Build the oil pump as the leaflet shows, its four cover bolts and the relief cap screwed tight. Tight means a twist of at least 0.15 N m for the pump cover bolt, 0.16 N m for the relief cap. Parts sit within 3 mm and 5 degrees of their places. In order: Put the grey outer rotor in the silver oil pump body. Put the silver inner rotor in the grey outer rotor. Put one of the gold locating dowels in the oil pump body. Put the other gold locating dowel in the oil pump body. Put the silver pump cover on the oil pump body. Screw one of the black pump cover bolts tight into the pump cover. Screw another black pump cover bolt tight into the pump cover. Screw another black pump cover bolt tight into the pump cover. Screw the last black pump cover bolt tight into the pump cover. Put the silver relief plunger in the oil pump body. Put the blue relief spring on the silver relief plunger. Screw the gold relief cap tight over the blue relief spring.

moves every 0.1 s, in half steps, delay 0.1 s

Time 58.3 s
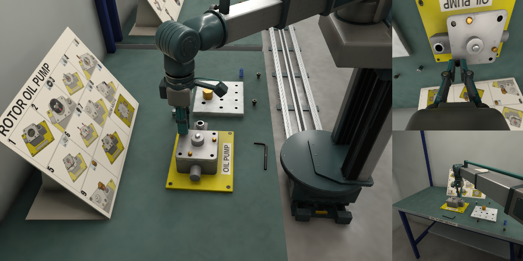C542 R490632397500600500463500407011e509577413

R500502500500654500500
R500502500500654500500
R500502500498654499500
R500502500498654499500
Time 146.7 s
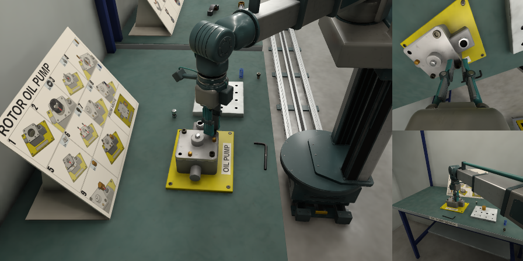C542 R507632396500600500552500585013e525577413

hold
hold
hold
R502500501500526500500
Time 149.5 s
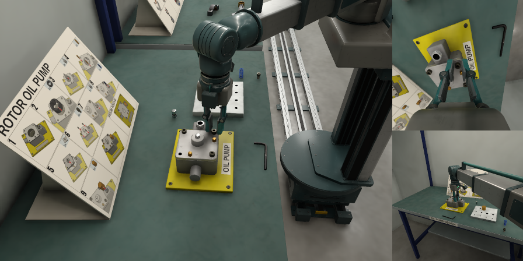C542 R509632396500600500599500484017e527577414

R494500498500352500500
R492500497500352500500
R493500496500352500500
R495500497500378500500
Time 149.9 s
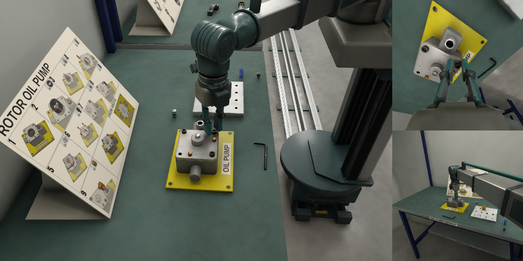C542 R508632396500600500577500563017e525577414

R498500496500422500500
R498500499500466500483
R500500500
hold
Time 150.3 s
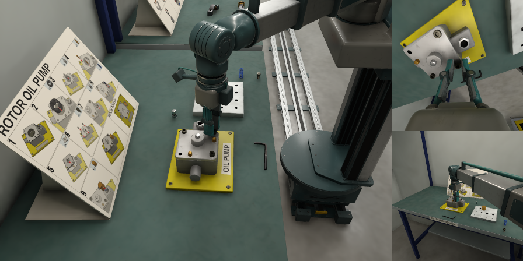C542 R507632396500600500552500585017e525577413

hold
hold
hold
hold
hold
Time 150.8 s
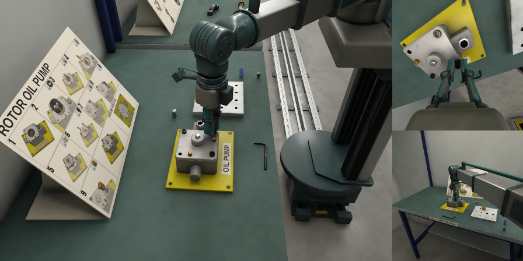C542 R507632396500600500552500585011e525577413

hold
hold
R502500501500524500500
R503500502500568500500
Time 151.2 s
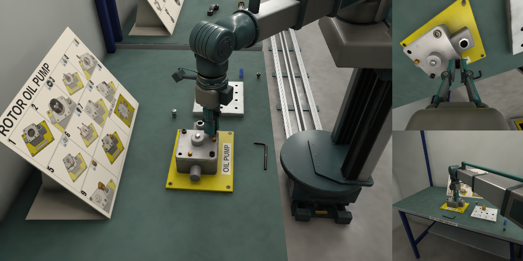C542 R507632396500600500554500584011e525577413

R505500503500612500500
R505500503500636500500
R506500502500644500500
R507500500498646499500
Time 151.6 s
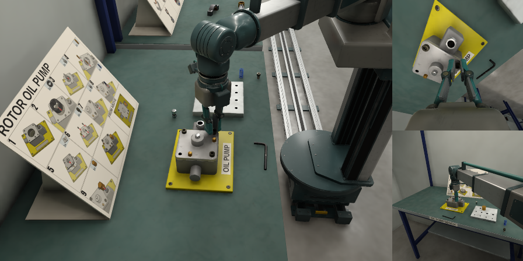C542 R508632396499600500595501531011e526577414

R507500500498648499500
R507500497498648499500
R507500497500648500500
R506500494500646500500
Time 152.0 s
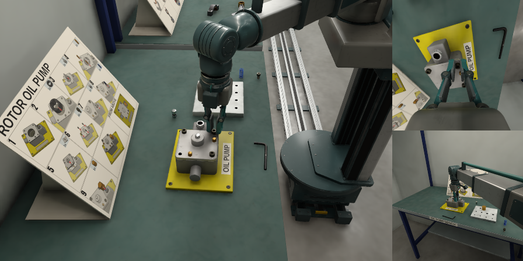C542 R509632396500600500587500450011e527577414

R503500495500622500500
R502500497498578499500
hold
hold
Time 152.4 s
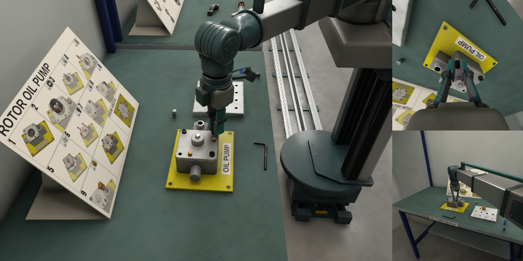C542 R510632396500600500549500413011e528577413

hold
hold
R500500500499500502510
R500500500499500502506
hold
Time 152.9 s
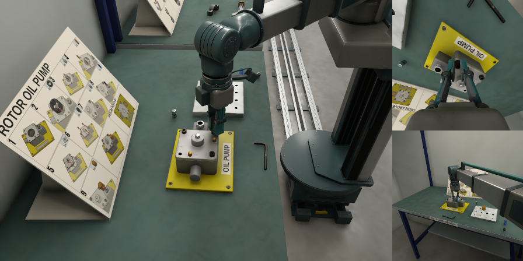C542 R510632396499600500548500412015e528577413

hold
R500500500500492500500
R497500501500452500500
R496500502503408499500
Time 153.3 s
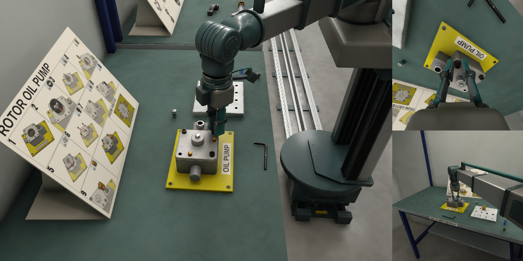C542 R510632396499600500553500415017e528577413

R495500504502374501500
R494500506502358501500
R493500503500354500500
R492500502500352500500
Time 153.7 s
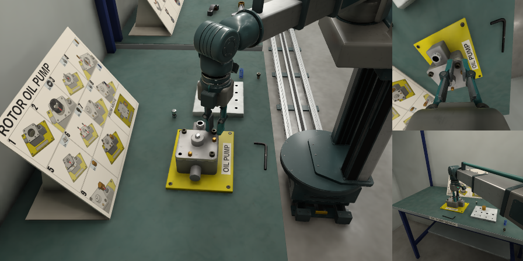C542 R509632396499600500597501474017e527577414

R491500499500354500500
R494500498502354501500
R495500497502354501500
R496500495502360501500
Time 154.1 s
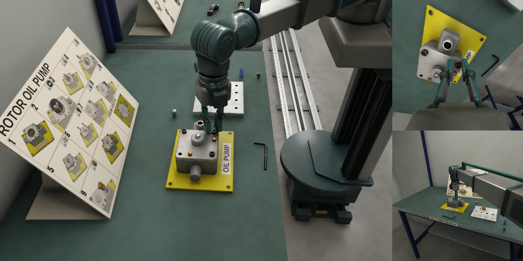C542 R508632396499600500584501554017e526577414

R496500495500398500500
R497500498500444500483
hold
hold
